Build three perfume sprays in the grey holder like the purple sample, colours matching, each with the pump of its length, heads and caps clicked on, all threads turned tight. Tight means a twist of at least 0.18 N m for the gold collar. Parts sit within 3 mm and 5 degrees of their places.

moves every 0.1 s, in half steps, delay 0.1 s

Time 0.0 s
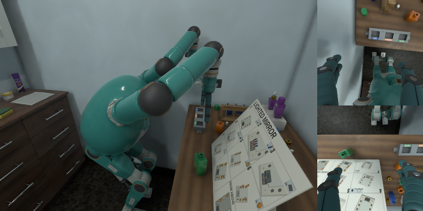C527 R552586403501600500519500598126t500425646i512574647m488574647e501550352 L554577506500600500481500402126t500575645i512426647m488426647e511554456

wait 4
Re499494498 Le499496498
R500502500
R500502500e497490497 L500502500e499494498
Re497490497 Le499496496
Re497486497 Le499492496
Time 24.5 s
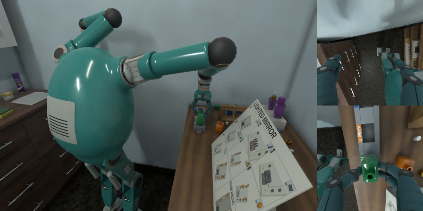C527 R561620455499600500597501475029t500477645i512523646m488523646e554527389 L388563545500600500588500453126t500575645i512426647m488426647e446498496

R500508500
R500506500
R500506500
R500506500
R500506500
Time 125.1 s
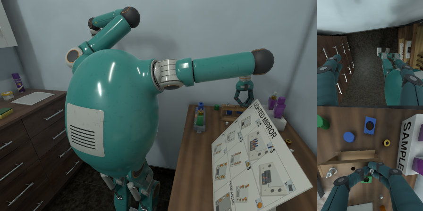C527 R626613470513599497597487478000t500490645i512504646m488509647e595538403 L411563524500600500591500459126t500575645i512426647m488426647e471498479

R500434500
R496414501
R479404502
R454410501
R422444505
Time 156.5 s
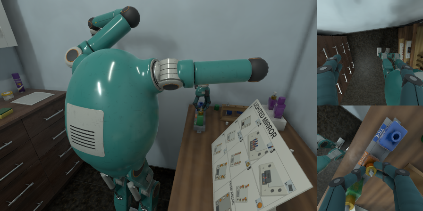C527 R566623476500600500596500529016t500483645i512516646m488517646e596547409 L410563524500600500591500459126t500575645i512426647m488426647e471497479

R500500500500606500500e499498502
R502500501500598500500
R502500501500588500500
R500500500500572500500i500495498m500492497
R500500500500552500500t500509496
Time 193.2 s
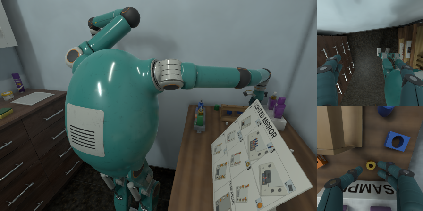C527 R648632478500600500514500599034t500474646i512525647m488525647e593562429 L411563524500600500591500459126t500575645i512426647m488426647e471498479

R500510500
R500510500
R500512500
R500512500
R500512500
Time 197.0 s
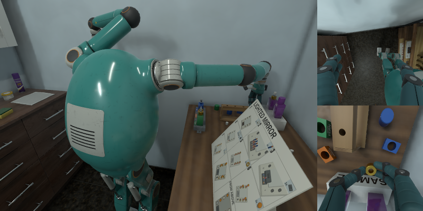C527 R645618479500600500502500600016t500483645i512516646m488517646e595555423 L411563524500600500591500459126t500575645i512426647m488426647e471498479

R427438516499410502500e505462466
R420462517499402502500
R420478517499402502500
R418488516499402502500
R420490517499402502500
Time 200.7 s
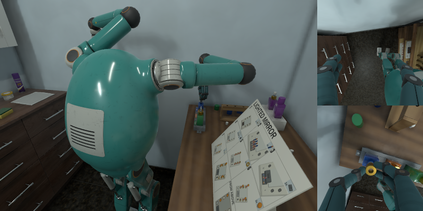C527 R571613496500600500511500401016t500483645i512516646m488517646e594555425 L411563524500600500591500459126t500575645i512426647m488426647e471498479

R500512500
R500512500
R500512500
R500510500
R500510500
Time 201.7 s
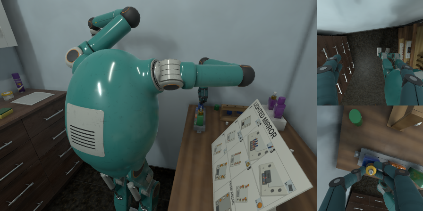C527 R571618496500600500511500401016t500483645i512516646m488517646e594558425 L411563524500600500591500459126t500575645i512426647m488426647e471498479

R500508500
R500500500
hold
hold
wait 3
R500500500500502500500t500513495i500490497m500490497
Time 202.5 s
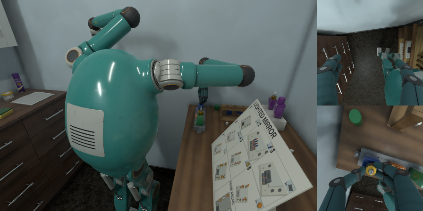C527 R571618496500600500511500401016t500483645i512516646m488517646e594558425 L410563524500600500591500459126t500575645i512426647m488426647e471498479

R502502501500518500500t500514494
R502502501500536500500
R500502500501558498500
R500502500501576498500
R500502500500586500500
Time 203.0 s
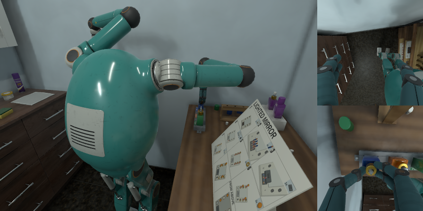C527 R571618496500600500478500402016t500483645i512516646m488517646e594558425 L411563524500600500591500459126t500575645i512426647m488426647e471498479

R498502499500588500500
R498502499500588500500
R498502499500588500500
R499502498500590500500
R501502498500590500500
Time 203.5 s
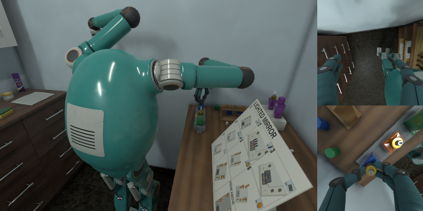C527 R571618496500600500414500448016t500483645i512516646m488517646e594560425 L411563524500600500591500459126t500575645i512426647m488426647e471498479

R501502498500588500500
R502502499500588500500
R502502499500590500500
R502502501500590500500
R501502502500588500500
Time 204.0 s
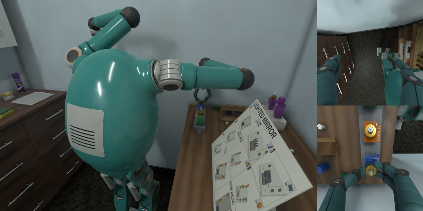C527 R571618496500600500404500528016t500483645i512516646m488517646e594561424 L410563524500600500591500459126t500575645i512426647m488426647e471498479

R501502502500588500500
R499502502501590498500
R499502502499590498500
R498502501500588500500
R498502501500588500500
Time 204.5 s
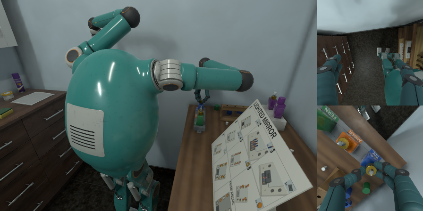C527 R571618496500600500454500589016t500483645i512516646m488517646e593563424 L410563523500600500591500459126t500575645i512426647m488426647e471498479

R496502501500590500500
R498502499500590500500
R499502498500590500500
R501502498500588500500
R500500500500588500500
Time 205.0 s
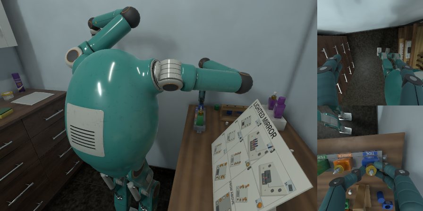C527 R570618495500600500534500594016t500483645i512516646m488517646e593566424 L411563524500600500591500459126t500575645i512426647m488426647e471498479

R502500501500590500500
R502502501500590500500
R502504501498588499500
R501504502498588499500
R501502504500590500500
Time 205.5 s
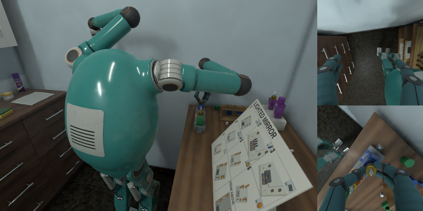C527 R571618496500600500592500540016t500483645i512516646m488517646e592568424 L410563523500600500591500459126t500575645i512426647m488426647e471498479

R501502502500590500500
R499502502500588500500
R499504502501588498500
R500502500500588500500t500513495i500489496m500489496
R500502500500582500500
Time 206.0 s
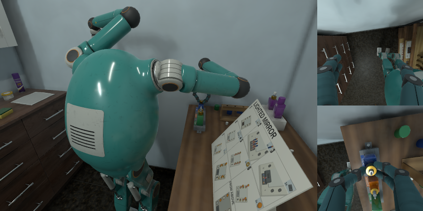C527 R570618496500600500592500460016t500483645i512516646m488517646e591571425 L410563523500600500591500459126t500575645i512426647m488426647e471498479

R500502500498568499500
R500502500498550499500
R500502500500528500500
hold
hold
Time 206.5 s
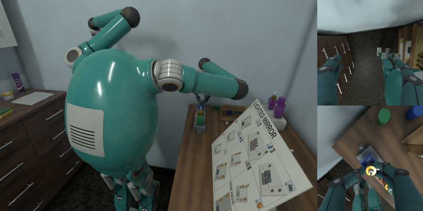C527 R571618496500600500564500423016t500483645i512516646m488517646e591574425 L410563524500600500591500459126t500575645i512426647m488426647e471498479

Rt500513495
Rt500506498i500495499m500495499
Rt500499500i500501500m500501500
Rt500498500i500502500m500502500
Rt500497500i500503500m500503500
Ri500503500m500503500
hold
Rt500499500i500502500m500501500
Rt500499500
R500500500500488500500t500498500i500501500
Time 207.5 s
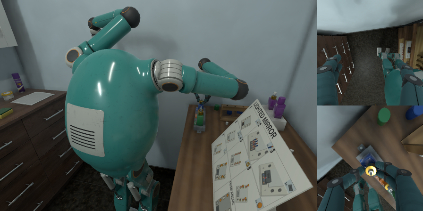C527 R570619496500600500564500423024t500479645i512520647m488521646e591574425 L411563524500600500591500459126t500575645i512426647m488426647e471498479

R500500500500468500500i500501500m500501500
R500500500500446500500
R500500500500428500500
R501500498500414500500
R501500498500404500500
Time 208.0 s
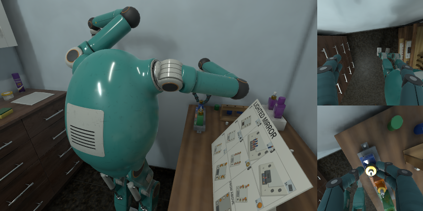C527 R570619496500600500587500451027t500478645i512521647m488522646e591573425 L411563524500600500591500459126t500575645i512426647m488426647e471498479

R500500500499396502500
R500500500499394502500
R501500498500394500500
R501500498500394500500
R501500498500394500500
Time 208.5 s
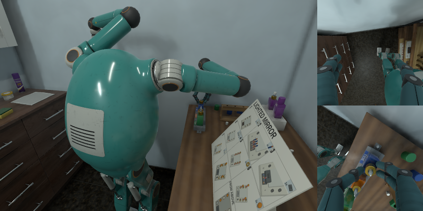C527 R570619496500600500591500541027t500477645i512521647m488522646e592570424 L411563524500600500591500459126t500575645i512426647m488426647e471498479

R502500501499394502500
R502500501499396502500e504484499
R502500501500396500500
R500500500500394500500
R500500500499394502500
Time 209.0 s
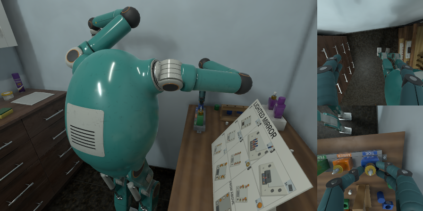C527 R571619496500600500518500598027t500477645i512521647m488522646e593566424 L411563524500600500591500459126t500575645i512426647m488426647e471498479

R502500501499394502500
R502500501502394501500
R500500500502394501500
R500500500500394500500
R500500500500394500500
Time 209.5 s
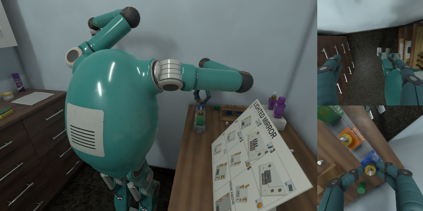C527 R571619496500600500428500570027t500477645i512521647m488522646e593564424 L411563524500600500591500459126t500575645i512426647m488426647e471498479

R500500500500394500500
R499500502500394500500
R499500502500394500500
R499500502500394500500
R500500500500394500500e501488502
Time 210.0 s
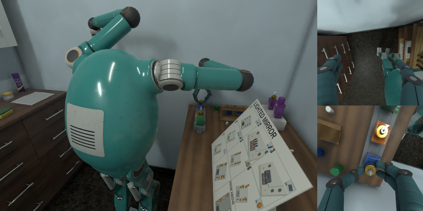C527 R571619496500600500402500480027t500477645i512521647m488522646e593563424 L411563524500600500591500459126t500575645i512426647m488426647e471498479

R500500500500394500500
R500500500500394500500
R500500500500400500500
R500500500500408500500
R500500500499422502500
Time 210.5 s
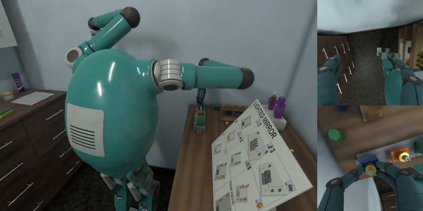C527 R571619496500600500461500408027t500477645i512521647m488522646e594561424 L411563524500600500591500459126t500575645i512426647m488426647e471498479

R500500500499440502500
R500500500500462500500
hold
hold
R500500500500500500500i500499500
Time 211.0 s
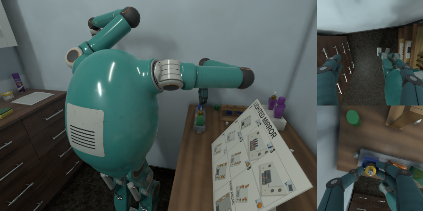C527 R571619496500600500506500400027t500477645i512521647m488522646e594560425 L411563524500600500591500459126t500575645i512426647m488426647e471498479

Rt500504500i500495500m500496500
hold
Rt500504500i500495500m500496500
Ri500499500m500499500
Rt500504499i500497499m500497499
Rt500509496i500493497m500493497
Rt500514494i500489495m500489496
hold
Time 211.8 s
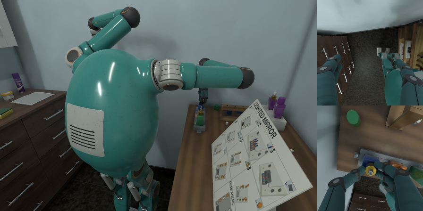C527 R571619496500600500506500400018t500482645i512517646m488518646e594560425 L411563524500600500591500459126t500575645i512426647m488426647e471498479

R499500502500512500500t500513495i500489496
R499500502500532500500
R500500500500554500500i500490497
R501500498500572500500
R501500498500586500500
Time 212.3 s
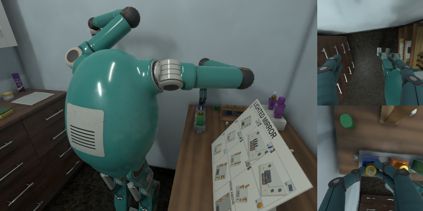C527 R571619496500600500485500401016t500483644i512516646m488517646e594561425 L411563524500600500591500459126t500575645i512426647m488426647e471498479

R500500500501598498500
R500500500501604498500e500498500
R500500500500606500500
R501500498500608500500
R501500498500608500500
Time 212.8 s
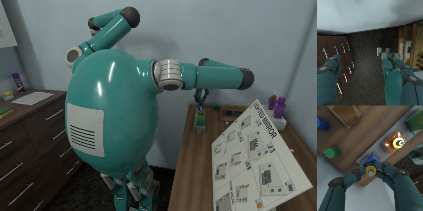C527 R571619496500600500414500450016t500483644i512516646m488517646e594561424 L411563524500600500591500459126t500575645i512426647m488426647e471498479

R500500500500606500500
R500500500500606500500
R500500500500606500500
R500500500500608500500
R500500500500608500500
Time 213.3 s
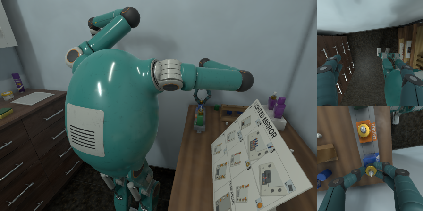C527 R571619496500600500410500544016t500483644i512516646m488517646e593564424 L411563524500600500591500459126t500575645i512426647m488426647e471498479

R498500499500606500500
R498500499498606499500
R500500500498608499500
R500500500500608500500e498502499
R498500499501606498500
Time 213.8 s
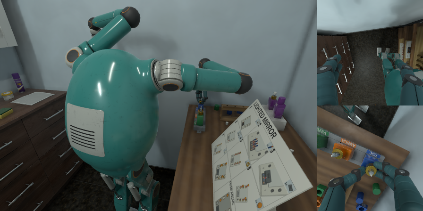C527 R571619496500600500487500599016t500483644i512516646m488517646e593566424 L411563524500600500591500459126t500575645i512426647m488426647e471498479

R498500499501606498500
R498502499500606500500
R500500500500606500500
R500500500500608500500
R499500502500608500500
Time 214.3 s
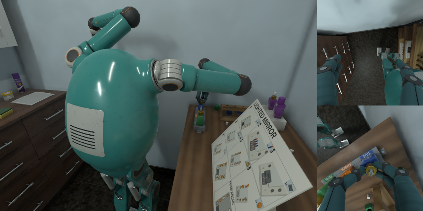C527 R570619496500600500575500566016t500483644i512516646m488517646e592568424 L411563524500600500591500459126t500575645i512426647m488426647e471498479

R499500502500606500500
R500500500500606500500
R500500500500606500500
R499500502500602500500e499506504
R499498502499594498500
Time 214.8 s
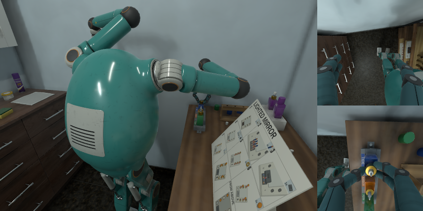C527 R570619496500600500597500475016t500483644i512516646m488517646e591572424 L411563524500600500591500459126t500575645i512426647m488426647e471498479

R500498500499578498500
R500498500500560500500
R500500500500538500500
R500500500500516500500
hold
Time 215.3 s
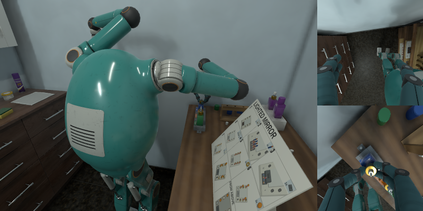C527 R571619496500600500562500422016t500483644i512516646m488517646e591574425 L411563524500600500591500459126t500575645i512426647m488426647e471498479

hold
Rt500509497i500492497m500493498
Rt500503499i500498499m500498499
Rt500499500i500501500m500501500
Rt500498500i500502500m500502500
Rt500498500i500502500m500502500
hold
R500500500500496500500
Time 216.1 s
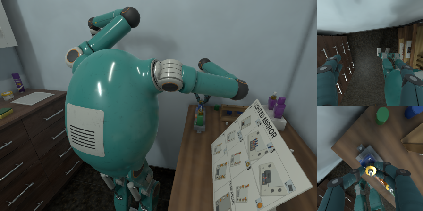C527 R570619496500600500562500421022t500480645i512518646m488519646e591574425 L411563524500600500591500459126t500575645i512426647m488426647e471498479

R500500500500480500500
R500500500500460500500i500502500
R500500500500438500500t500499500m500501500
R500500500500420500500t500498500i500502500
R501500498499406502500i500502500
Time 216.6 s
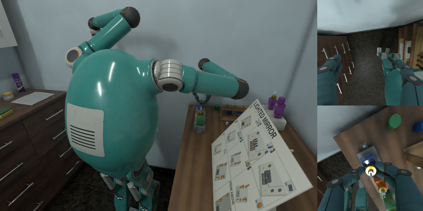C527 R570619496500600500585500447023t500479645i512520646m488520646e591573425 L411563524500600500591500459126t500575645i512426647m488426647e471498479

R501500498499398502500
R500500500500394500500
R500500500500394500500
R501500498499394502500
R501500498499394502500
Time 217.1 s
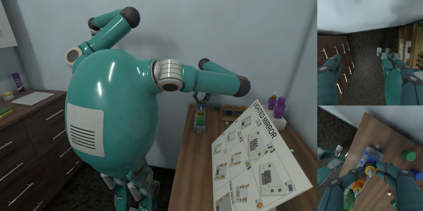C527 R571619496500600500592500538026t500478645i512522646m488521646e592570425 L411563524500600500591500459126t500575645i512426647m488426647e471498479

R501500498502394501500
R500500500502394501500
R502500501500394500500e504484499
R502500501500394500500
R500500500499392502500
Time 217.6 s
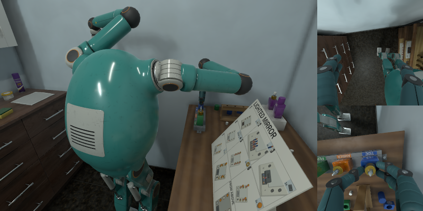C527 R571619496500600500520500598026t500478645i512522646m488521646e593567424 L411563524500600500591500459126t500575645i512426647m488426647e471498479

R500500500500392500500
R502500501500394500500
R502500501500394500500
R502500501500394500500
R500500500500394500500
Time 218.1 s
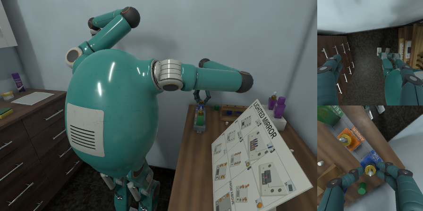C527 R571619496500600500429500571026t500478645i512522646m488521646e593565424 L411563524500600500591500459126t500575645i512426647m488426647e471498479

R499500502500394500500
R499500502499392502500
R500500500499392502500
R500500500500394500500
R499500502500394500500e501486502
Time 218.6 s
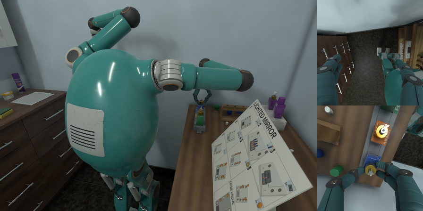C527 R571619496500600500402500481026t500478645i512522646m488521646e594563424 L411563524500600500591500459126t500575645i512426647m488426647e471498479

R499500502500394500500
R500500500500394500500
R498500499500394500500
R500500500500402500500
R500500500500414500500
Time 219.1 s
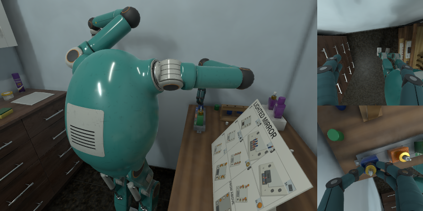C527 R571619496500600500460500408026t500478645i512522646m488521646e594561425 L411563524500600500591500459126t500575645i512426647m488426647e471498479

R500500500499432502500
R500500500499450502500
R500500500502474501500
hold
R500500500500498500500
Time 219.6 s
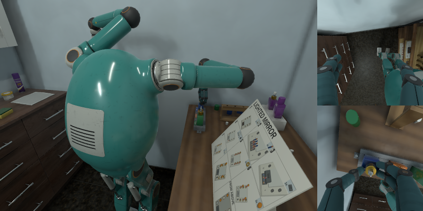C527 R571619496500600500506500400026t500478645i512522646m488521646e594560425 L411563524500600500591500459126t500575645i512426647m488426647e471498479

Rt500504500i500495500m500496500
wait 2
Ri500496500m500500501
Rt500503499i500498499m500498499
Rt500507497i500495498m500495498
R500500500500506500500t500506498i500497498
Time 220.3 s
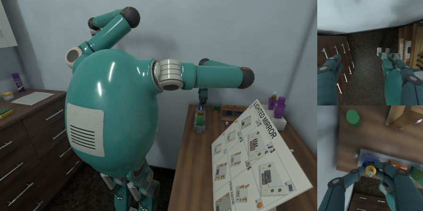C527 R571619496500600500506500400020t500481645i512517647m488519647e594560425 L411563524500600500591500459126t500575645i512426647m488426647e471498479

R500500500500522500500i500496499
R500498500500542500500t500507498i500496499m500495499
R500500500500562500500t500508497i500494498m500494498
R500500500500580500500
R500500500500594500500t500508497i500493498m500492498
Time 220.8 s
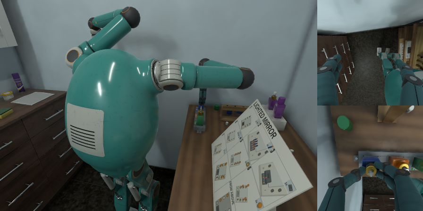C527 R571619496500600500478500402018t500482644i512517646m488518646e594561425 L411563524500600500591500459126t500575645i512426647m488426647e471498479

R500500500500602500500
R501500498498606499500
R501500498499606498500
R500500500501606498500e500500500
R500500500500606500500
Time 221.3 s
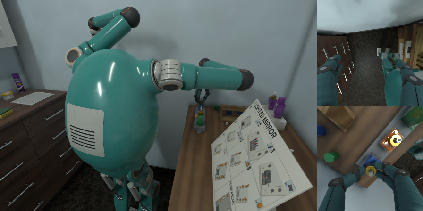C527 R571619496500600500409500459017t500482644i512516646m488517646e594563424 L411563524500600500591500459126t500575645i512426647m488426647e471498479

R500500500500608500500
R501500498500608500500
R501500498500606500500
R500500500500606500500
R500500500500608500500
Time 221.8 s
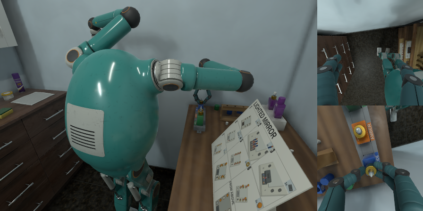C527 R571619496500600500415500553017t500482644i512516646m488517646e593564424 L411563524500600500591500459126t500575645i512426647m488426647e471498479

R498500499500606500500
R498500499498606499500
R500500500498606499500
R500500500501608498500e498502499
R498500499501608498500
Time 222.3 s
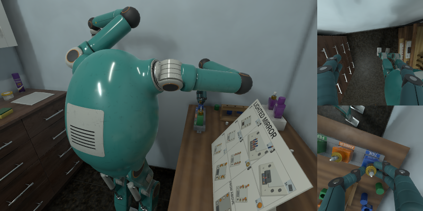C527 R571619496500600500497500600017t500482644i512516646m488517646e593567424 L411563524500600500591500459126t500575645i512426647m488426647e471498479

R498500499500606500500
R500502500500606500500
R501500502500606500500
R499500502500608500500
R500500500500608500500
